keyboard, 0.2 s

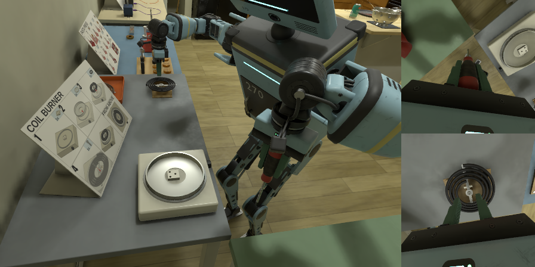R -163 571 1148, -2 100 -1, -20 0 98, 33. L 187 395 372, 0 100 0, -76 0 66, 29. Base. Camera 681, 5 64 77, 100 -8 0

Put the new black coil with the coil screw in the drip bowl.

R> d6 f22 w2 L> x28
